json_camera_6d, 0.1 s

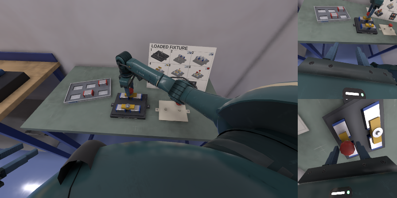R -116 -51 665, 0 65 76, -24 74 -63, 54. L -395 164 343, 23 -25 94, 96 21 -18, 54. Base. Head -26 50. Camera 569, 0 -65 -76
{"right": {"position": [-0.116, -0.051, 0.665], "rotation": [0.970, 0.186, -0.156, -0.243, 0.740, -0.627], "gripper": 0.054}, "left": {"position": [-0.395, 0.164, 0.343], "rotation": [0.153, -0.945, -0.289, 0.960, 0.212, -0.182], "gripper": 0.054}, "base": [0.000, 0.000, 0.000], "head": [-0.457, 0.869]}

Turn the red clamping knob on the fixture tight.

{"right": {"position": [-0.116, -0.051, 0.664], "rotation": [0.990, -0.105, 0.090, 0.138, 0.756, -0.640], "gripper": 0.054}, "left": {"position": [-0.395, 0.164, 0.343], "rotation": [0.153, -0.945, -0.289, 0.960, 0.211, -0.182], "gripper": 0.054}, "base": [0.000, 0.000, 0.000], "head": [-0.456, 0.869]}
